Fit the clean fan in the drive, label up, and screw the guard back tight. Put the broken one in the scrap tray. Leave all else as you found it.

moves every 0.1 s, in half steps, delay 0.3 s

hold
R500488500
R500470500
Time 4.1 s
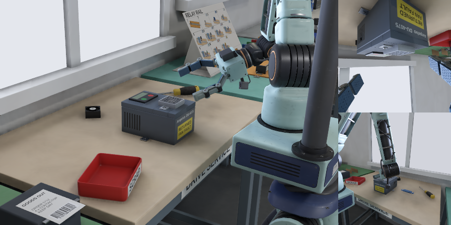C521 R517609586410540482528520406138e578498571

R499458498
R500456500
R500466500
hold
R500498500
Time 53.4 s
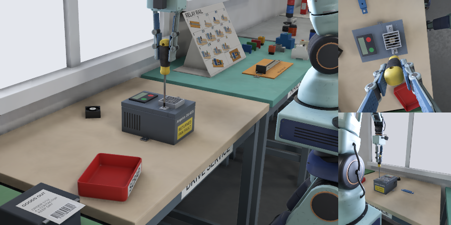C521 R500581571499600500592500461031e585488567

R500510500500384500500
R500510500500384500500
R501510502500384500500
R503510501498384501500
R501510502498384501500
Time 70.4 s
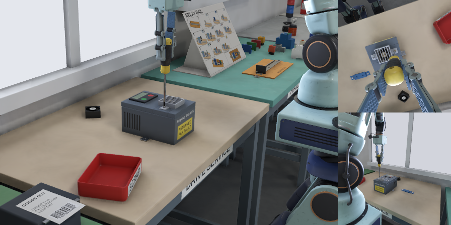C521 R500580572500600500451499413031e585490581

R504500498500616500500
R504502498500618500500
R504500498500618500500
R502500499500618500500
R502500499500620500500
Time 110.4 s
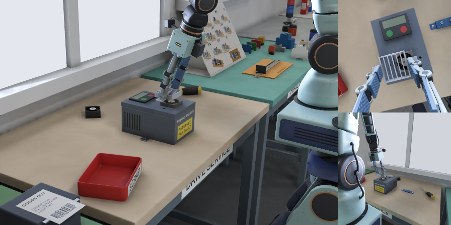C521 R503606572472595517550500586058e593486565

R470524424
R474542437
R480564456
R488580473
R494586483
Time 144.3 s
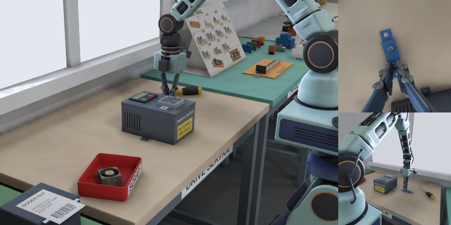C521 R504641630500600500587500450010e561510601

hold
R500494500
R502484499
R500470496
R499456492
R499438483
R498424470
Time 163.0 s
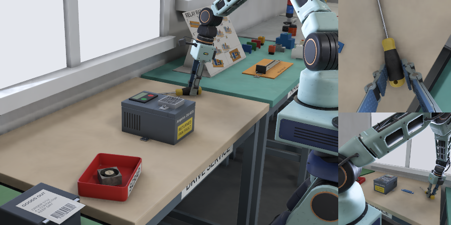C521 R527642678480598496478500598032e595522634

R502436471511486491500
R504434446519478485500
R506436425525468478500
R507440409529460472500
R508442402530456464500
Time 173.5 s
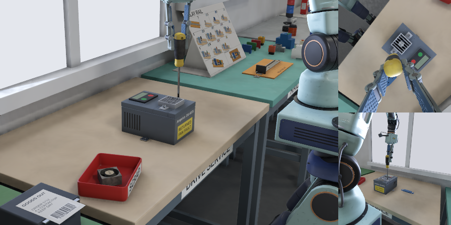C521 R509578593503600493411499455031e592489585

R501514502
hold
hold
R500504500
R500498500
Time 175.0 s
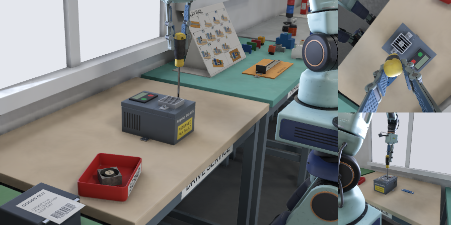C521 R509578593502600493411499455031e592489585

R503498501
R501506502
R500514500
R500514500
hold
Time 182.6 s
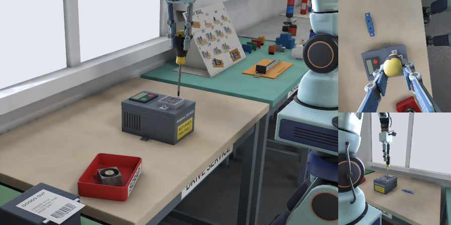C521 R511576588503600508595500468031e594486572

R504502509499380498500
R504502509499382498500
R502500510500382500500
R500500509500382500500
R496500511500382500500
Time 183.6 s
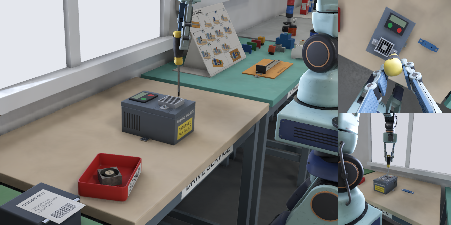C521 R512576592493600497466500594031e599485570

R491500500501382502500
R491502500501390502500
R493508499498432501500
R497514499500476500500
R502514499500496500500
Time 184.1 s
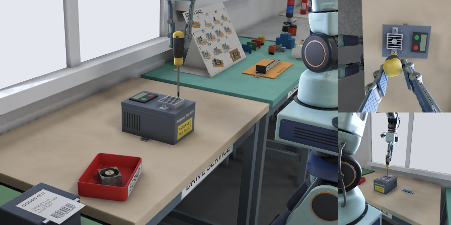C521 R510577593500600493400500510031e594487580

hold
hold
R500506500
R502498499
R503496501
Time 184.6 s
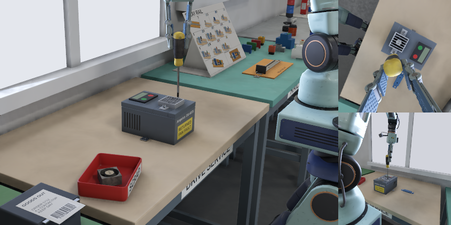C521 R509577593501600492402500479031e592488582

R503498501
R500508500
R498514501
R500514500
hold
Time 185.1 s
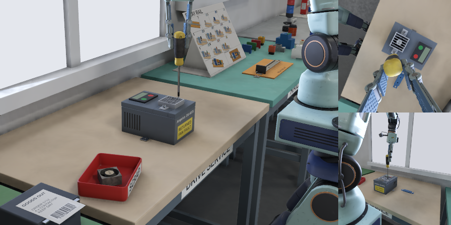C521 R509577593502600492402500479031e593488582

hold
R498506501
R496498502
R498496501
R500498500
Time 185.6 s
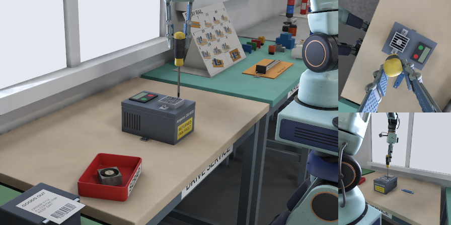C521 R509577593502600492402500479031e592488582

R500506500
R500514500
R500514500
hold
hold
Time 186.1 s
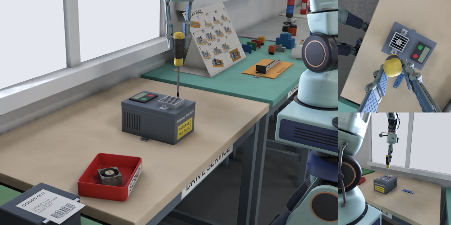C521 R509577593502600492402500479031e592488582

R499506498
R500498496
R500496496
R501498497
R500506500
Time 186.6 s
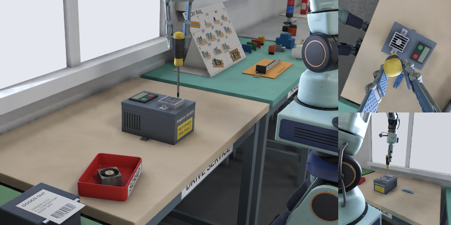C521 R509577593502600493402500479031e592488582

R500514500
R500512500
hold
hold
R503508503500548500500
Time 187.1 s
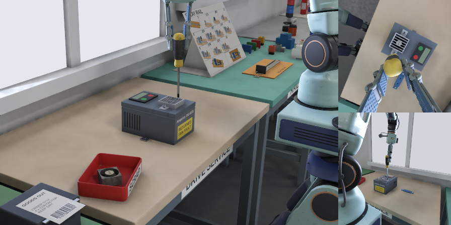C521 R509578592502600492402500479031e592488582

R508508503500596500500
R511508500503612501500
R510508498502614499500
R507508497501614497500
R507508497499614498500
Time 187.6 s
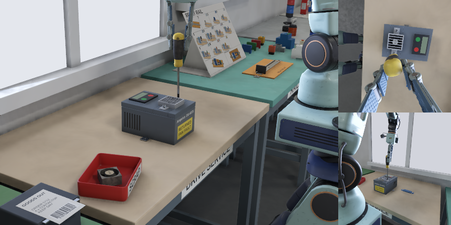C521 R510578593498600492403500525031e594487579

R508508494501614497500
R507508492501616497500
R505508491499616498500
R503508492499614498500
R501508493499614498500
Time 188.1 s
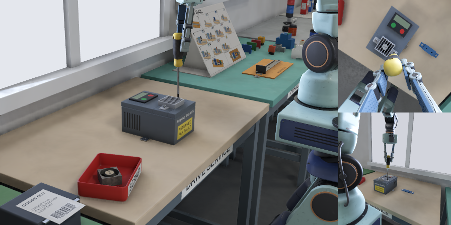C521 R512578592492600498476500597031e599485571

R500508491499616498500
R499508492500614500500
R497508493500614500500
R496508495497614499500
R494508496497616499500
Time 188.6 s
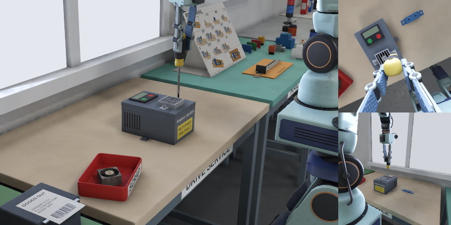C521 R513578590494600506574500567031e600485568

R492508497500616500500
R492508497500616500500e473508523
R492508501500616500500
R491508504498616501500
R494508505498614501500
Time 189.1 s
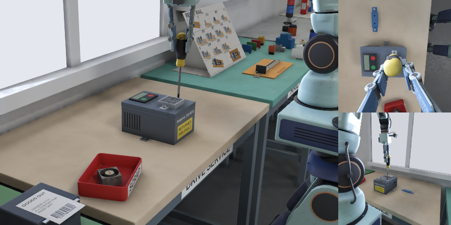C521 R511578588503600508594500467031e594486571

R494506505500602500500
R498496501500538500500
R503484497500466500500
R506484495501418502500
R509494496501392502500
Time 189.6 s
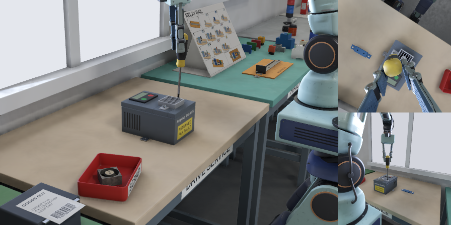C521 R509578589508600502526499403031e588488575

R508502499500386500500
R508502499499382498500
R509500500499382498500
R510500502500382500500
R509500505500384500500
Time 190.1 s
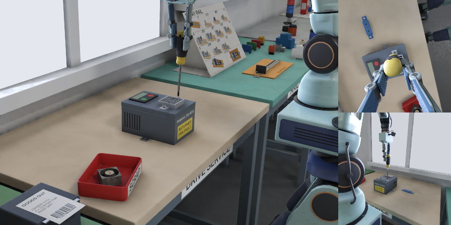C521 R511576589503600507591500458031e593486572

R508500507499382498500
R504500509499382498500
R502500510500380500500
R501500508500382500500
R499500507500382500500
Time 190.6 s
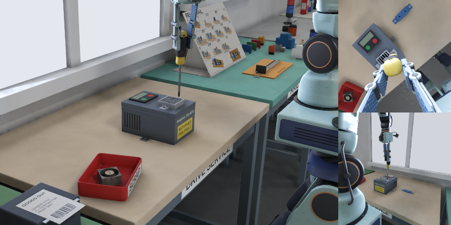C521 R513576590495600506578500563031e599485568

R495502509500382500500
R495502509500380500500
R494500507500380500500
R494500505500382500500e483506534
R490500502500382500500
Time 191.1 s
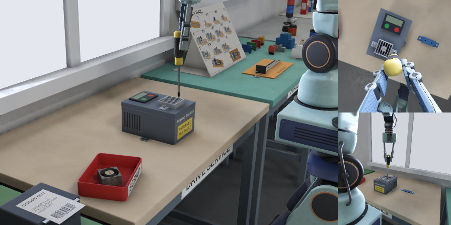C521 R513577592492600498477500597031e600485569

R490500502500382500500
R490500498500382500500
R492502497499392503500
R495510498499432503500
R499514498500476500500
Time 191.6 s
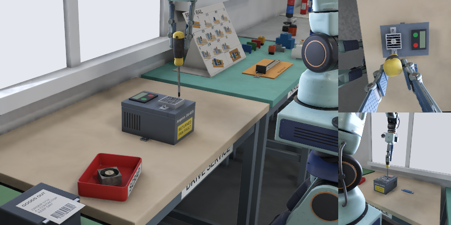C521 R510577593499600493402500521031e595487577

R500510500
R500508500
hold
hold
R503508501500548500500
R507508501500596500500
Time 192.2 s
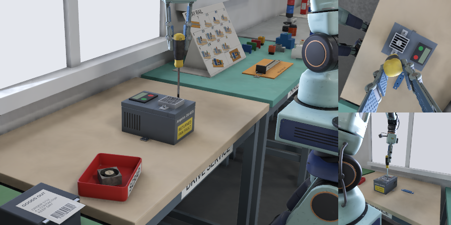C521 R509578592502600492402500479031e592488581

R509508500502614499500
R508508499502616499500
R508508499502616499500
R508508499500616500500
R507508497499616498500
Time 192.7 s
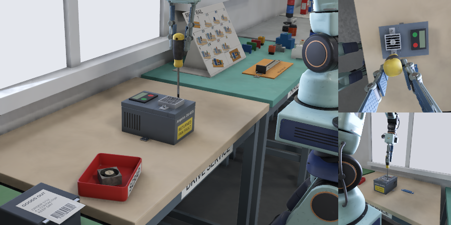C521 R511578593496600493410500544031e595487577

R506508495499618498500
R505508491501618497500
R503508492501616497500
R503508492499616498500
R501508493500616500500
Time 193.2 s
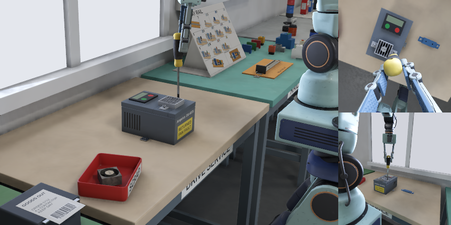C521 R513578592491600500497500600031e600485569

R499508492500616500500
R497508493499616498500
R496508495497618499500
R494508496498616501500
R494508496500616500500
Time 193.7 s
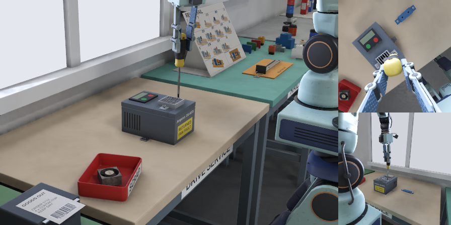C521 R512578589496600508587500550031e599485568

R493508499500616500500
R492508501498618501500e474508520
R493508503498616501500
R494508505498616501500
R494506505500604500500
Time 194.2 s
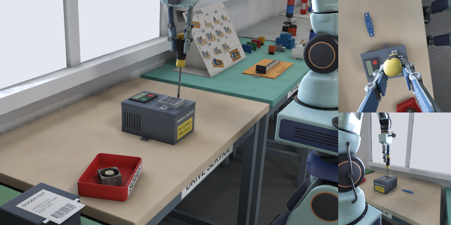C521 R510578588504600507585500447031e593486571

R498496501500538500500
R501484497500468500500
R506484495501420502500
R509494496500394500500
R510502498500384500500
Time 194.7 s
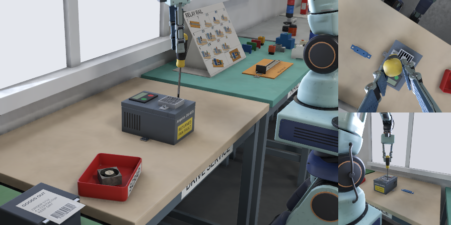C521 R509578589508600502533500406031e588488574

R509502500500382500500
R510500502499382498500
R510500502499382498500
R507500506499382498500
R507500506500382500500
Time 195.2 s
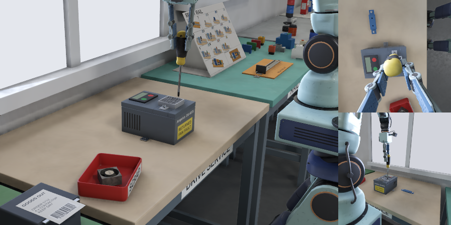C521 R511576589501600508598500479031e594486571

R503500507498382501500
R504500509499380498500
R500500511499382498500
R497502508500384500500
R497502508500382500500
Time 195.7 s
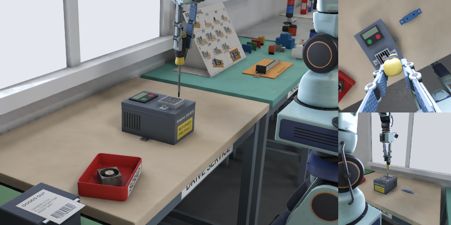C521 R513577590494600505561500579031e600485567

R495500509500380500500
R492500506500382500500
R493500503500382500500e485506531
R492500501500382500500
R492500501498384501500
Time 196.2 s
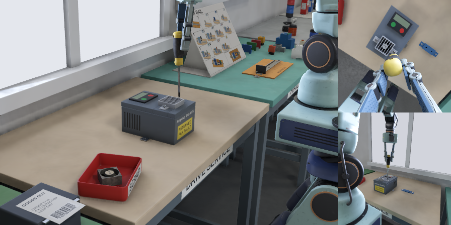C521 R512577593494600496456500590031e599485570

R490502498498382501500
R490502498499390503500
R495508498501430502500
R499514498
R502510499500496500500
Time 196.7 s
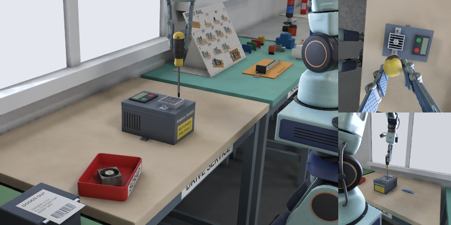C521 R510577593501600492400500500031e594487579

hold
R500508500
hold
R500508500500510500500
R503508503500550500500
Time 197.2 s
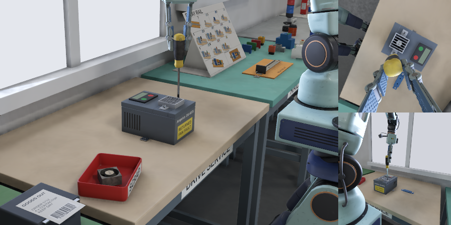C521 R509578592501600492402500479031e592488581

R508508503500592500500
R509508500502610499500
R508508499502616499500
R508508499501618497500
R508508499499616498500
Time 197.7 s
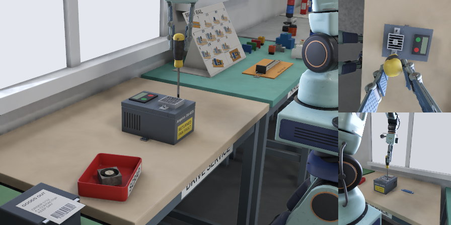C521 R510578593497600492403499524031e594487578

R507508497500616500500
R506508493502616499500
R504508494501616497500
R504508494499616498500
R504508494500616500500
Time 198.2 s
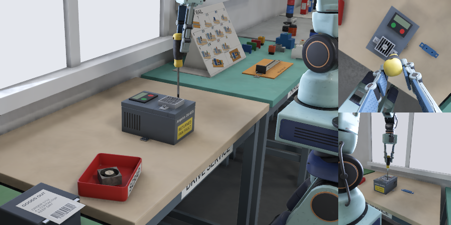C521 R512578592492600498476500597031e599485570

R500508491500616500500
R497508493499616498500
R495508494499616498500
R496508495498616501500
R496508495498618501500
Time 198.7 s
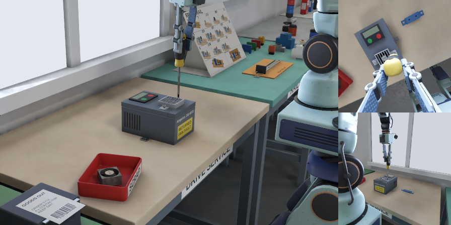C521 R513578589494600506574500567031e600485568

R493508499500618500500
R491508500500618500500
R492508501498616501500
R493508503500614500500
R493508503500616500500e481506515
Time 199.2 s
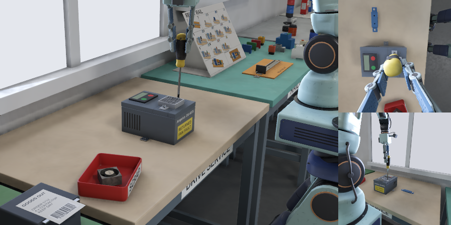C521 R511578588503600508594500466031e594486571

R495506504501604502500
R499496503501540502500
R502486499500468500500
R505486496500418500500
R509494496500394500500
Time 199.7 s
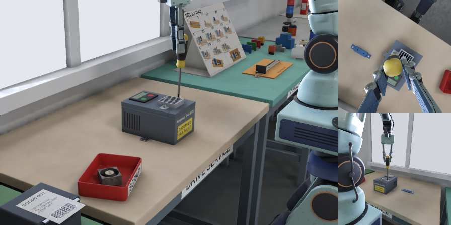C521 R509579589508600502526500403031e588488574

R510500498500384500500
R511500500500382500500
R510500502499382498500
R508500503499382498500
R506500504497382499500
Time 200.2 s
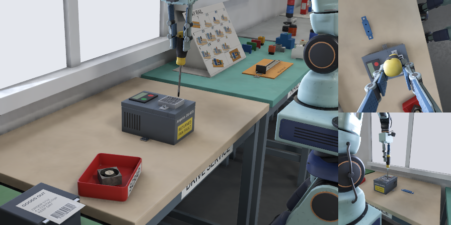C521 R511577588503600508591500458031e593486571

R507500506497382499500
R506500508500382500500
R503502507500382500500
R500500509500382500500
R498500510500380500500
